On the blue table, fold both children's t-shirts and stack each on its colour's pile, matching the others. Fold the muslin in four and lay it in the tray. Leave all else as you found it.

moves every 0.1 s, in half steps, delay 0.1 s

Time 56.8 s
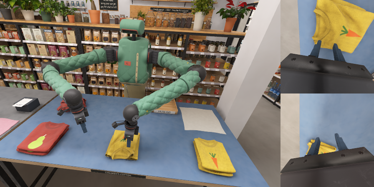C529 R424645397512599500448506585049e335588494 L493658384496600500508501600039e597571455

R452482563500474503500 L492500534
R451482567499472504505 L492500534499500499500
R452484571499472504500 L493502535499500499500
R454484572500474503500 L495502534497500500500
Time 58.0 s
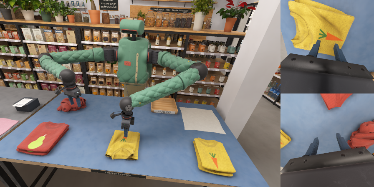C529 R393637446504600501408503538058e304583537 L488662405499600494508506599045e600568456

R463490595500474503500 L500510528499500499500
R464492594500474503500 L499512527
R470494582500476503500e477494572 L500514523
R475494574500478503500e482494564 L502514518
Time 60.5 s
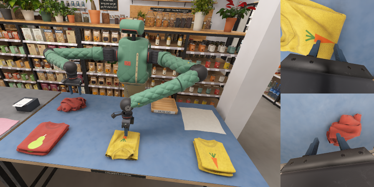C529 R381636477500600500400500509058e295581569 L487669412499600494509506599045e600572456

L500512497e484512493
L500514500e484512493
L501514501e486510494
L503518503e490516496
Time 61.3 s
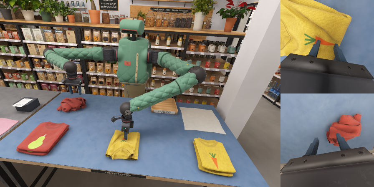C529 R381636477500600500400500509058e295581569 L487676411499600493509507599045e599575455

hold
hold
hold
hold
hold
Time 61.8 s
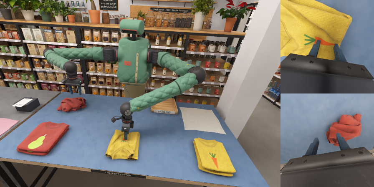C529 R381636477500600500400500509058e295581569 L487676411499600493508507599045e599575455

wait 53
L503506500500500500493
L503506497500500500490
L501504496500500500490
L501504493500500500490
L501506493
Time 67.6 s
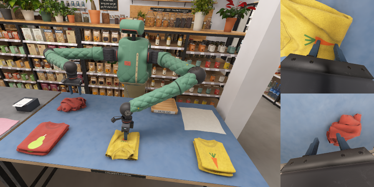C529 R381636477500600500400500509058e295581569 L487676410499600493509507599045e598576455

L503506494
L503504494
L504506496500500500490
L503506494500500500490
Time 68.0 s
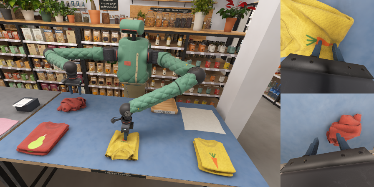C529 R381636477500600500400500509058e295581568 L487676409499600493509507599035e598576455

L503504494500500500490
L501506493500500500490
L503506491500500500490
L503506494501500499491
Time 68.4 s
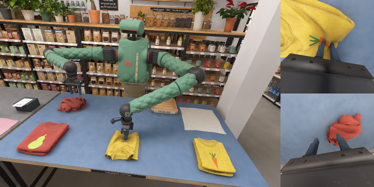C529 R381636477500600500400500509058e295581568 L487676407499600493509507599017e597576455

L504506499501500499492
L503506500500500500494
L503506500500500500495
hold
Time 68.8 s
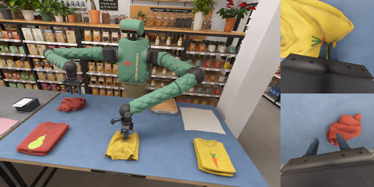C529 R381636477500600500400500509058e295581568 L487676406499600494509507599007e597576455

hold
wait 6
Re503490489 L503500500
L503492500
L503478497
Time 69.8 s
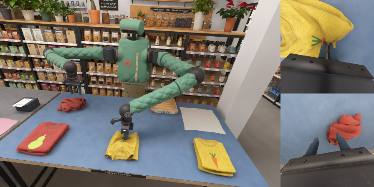C529 R381636477500600500400500509058e295579568 L487675406499600494509506599007e597575455

L503464494
L503444491
L501436493e493472499
L503432491e493470499
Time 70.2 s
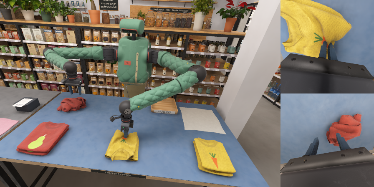C529 R381636477500600500400500509058e295579569 L487667404499600494509506599007e598572455

L504430490e494470500
L507432490501496499500
L510428490503494500500
L511426491504492501500
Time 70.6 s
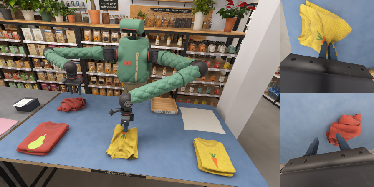C529 R381636477500600500400500509058e295579569 L488651402500600494507506600007e599563457

L517426491506490500500e496474501
L521430493506490500500e496474501
L523434494506490500500e500480503
L524448498504486499500e504486504
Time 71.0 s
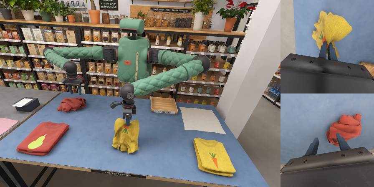C529 R381636477500600500400500509058e295579569 L491636400500600499499501600007e602556459

L528458500503482500500e504488504
L530466501501478501500
L533466504500472500500
L535468507500470500500
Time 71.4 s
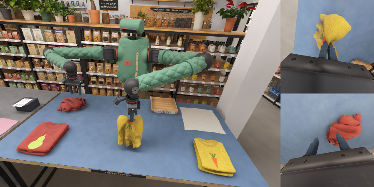C529 R381636477500600500400500509058e295579569 L496629400500600500485500599006e605553461

L538472510500470500500
L541478510500470500500
L541482510500472500500e520496511
L538488510500476500500e516494510
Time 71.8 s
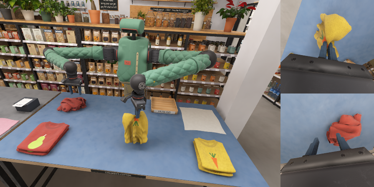C529 R381636477500600500400500509058e295579569 L506624401500600500461500592006e614550466

L534492511500480500500
L524494510500486500500
L514494506500492500500
L507496504
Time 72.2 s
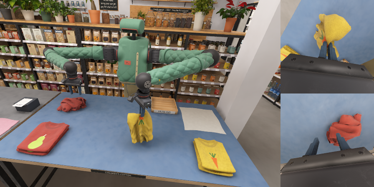C529 R381636477500600500400500509058e295579569 L511623403500600500451500587006e618549468

hold
L503498503
hold
hold
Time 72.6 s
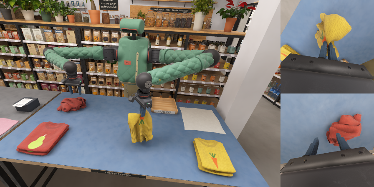C529 R381636477500600500400500509058e295579569 L511623403500600500451500587006e618549469

hold
hold
hold
hold
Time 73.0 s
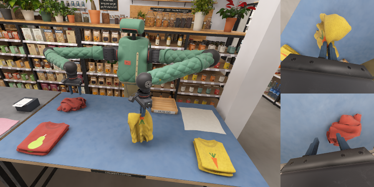C529 R381636477500600500400500509058e295579569 L511623403500600500451500587006e618549469

hold
hold
hold
hold
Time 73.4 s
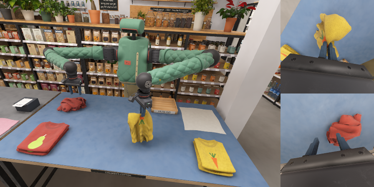C529 R381636477500600500400500509058e295579569 L511623403500600500451500587006e618549468

hold
hold
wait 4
L503496503500496500500
L506496503500494500500
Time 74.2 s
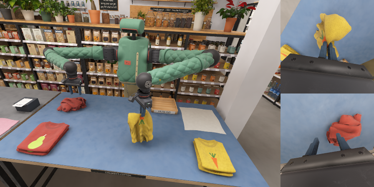C529 R381636477500600500400500509058e295579569 L511623403500600500451500587006e618549468

L507496504500490500500
L511498506500484500500
L514496508500478500500
L517496508499474501500
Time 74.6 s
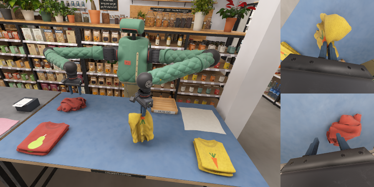C529 R381636477500600500400500509058e295579569 L512623404501600500443500582006e620549469

L520496508499468501500e503496503
L524496510500464500500
L523494511500462500500
L523494511500462500490
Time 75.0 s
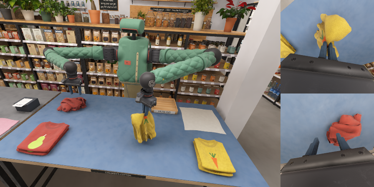C529 R381636477500600500400500509058e295579569 L516623405500600500425500566006e623548472

L523494511500462500500
L523494511501464501500e509500506
L523496511501464501500e506496506
L523496511500462500500
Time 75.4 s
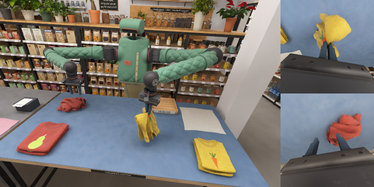C529 R381636477500600500400500509058e295579569 L521622407500600500409500542005e627547475

L524494510499462499500
L524494510500462500500
L523496511500462500500
L523496511500462500500
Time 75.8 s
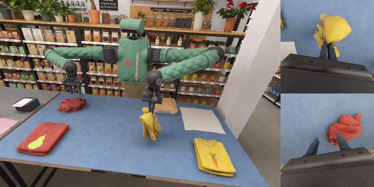C529 R381636477500600500400500509058e295579569 L525622409500600500401500515005e631546478

L523494511500464500500e506496506
L524494510500462500500e507494507
L523494511500462500500e506498506
L523496511500462500500e506498506
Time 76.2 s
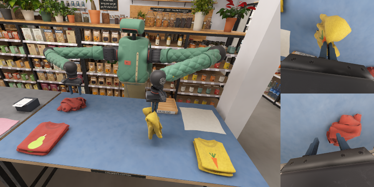C529 R381636477500600500400500509058e295579569 L530621411500600500401500487005e634545481

L524496510500462500500
L523494508500464500500
L523496511500462500500
L523496511500462500500
